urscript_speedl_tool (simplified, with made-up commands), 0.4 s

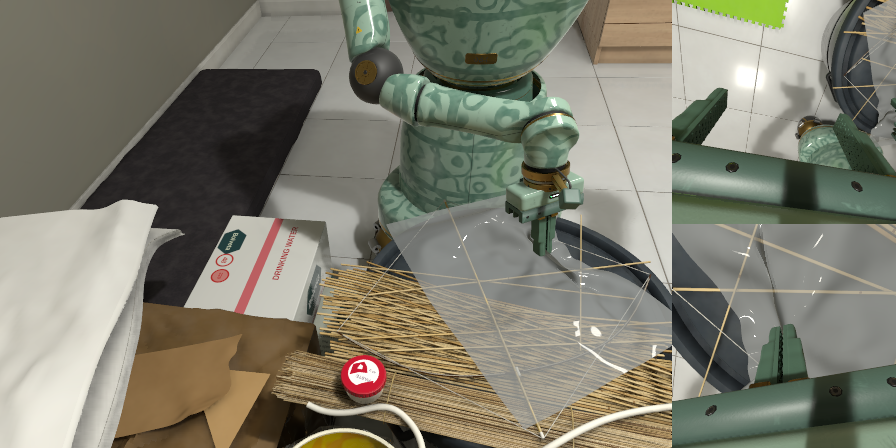R 287 635 641, 7 98 -19, -95 0 -32, 2. L 587 399 546, 0 100 -1, -98 0 20, 110. Camera 1120, -6 65 76, 100 9 0

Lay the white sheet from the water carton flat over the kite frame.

right: speedl(in_tool([-0.005, 0.001, 0.017, 0.00, 0.00, 0.00]), a=5)
right: rq_move(248)
left: speedl(in_tool([0.000, 0.000, 0.000, 0.00, 0.00, 0.00]), a=5)
left: rq_move(0)
